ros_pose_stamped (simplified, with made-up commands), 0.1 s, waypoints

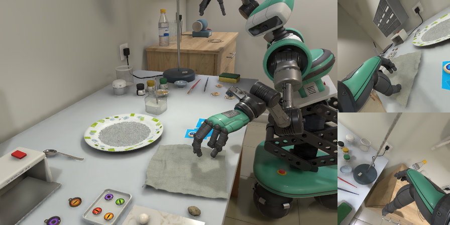R 521 28 323, 0 0 -100, 100 0 0, 96, tips 15 -12 123, 21 106 124, 4 106 125, -13 107 122, -28 104 102. L 342 844 29, 28 33 -90, -58 -69 -43, 42, tips 15 -18 125, 24 -75 125, 6 -76 125, -10 -40 66, -22 -39 60. Camera 210 1420 414, 35 -84 -42, -93 -37 -3
right_pose: {position: {x: 0.5214, y: 0.0280, z: 0.3229}, orientation: {x: -0.707, y: -0.707, z: 0.000, w: 0.000}}
right_gripper: {position: 0.0960}
right_thumb: {thumb_x: 0.0149, thumb_y: -0.0120, thumb_z: 0.1231}
right_index: {index_x: 0.0211, index_y: 0.1056, index_z: 0.1242}
right_middle: {middle_x: 0.0039, middle_y: 0.1063, middle_z: 0.1253}
right_ring: {ring_x: -0.0126, ring_y: 0.1067, ring_z: 0.1216}
right_little: {little_x: -0.0281, little_y: 0.1044, little_z: 0.1022}
left_pose: {position: {x: 0.3415, y: 0.8440, z: 0.0291}, orientation: {x: -0.916, y: 0.335, z: -0.075, w: 0.210}}
left_gripper: {position: 0.0423}
left_thumb: {thumb_x: 0.0151, thumb_y: -0.0181, thumb_z: 0.1246}
left_index: {index_x: 0.0235, index_y: -0.0752, index_z: 0.1250}
left_middle: {middle_x: 0.0061, middle_y: -0.0755, middle_z: 0.1253}
left_ring: {ring_x: -0.0099, ring_y: -0.0404, ring_z: 0.0658}
left_little: {little_x: -0.0217, little_y: -0.0394, little_z: 0.0596}

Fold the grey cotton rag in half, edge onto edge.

right_pose: {position: {x: 0.5221, y: 0.0284, z: 0.3228}, orientation: {x: -0.707, y: -0.707, z: 0.000, w: 0.000}}
left_pose: {position: {x: 0.3419, y: 0.8441, z: 0.0267}, orientation: {x: -0.916, y: 0.332, z: -0.079, w: 0.211}}
left_thumb: {thumb_x: 0.0153, thumb_y: -0.0175, thumb_z: 0.1243}
left_index: {index_x: 0.0240, index_y: -0.0755, index_z: 0.1250}
left_middle: {middle_x: 0.0064, middle_y: -0.0768, middle_z: 0.1252}
left_ring: {ring_x: -0.0100, ring_y: -0.0413, ring_z: 0.0651}
left_little: {little_x: -0.0214, little_y: -0.0395, little_z: 0.0596}
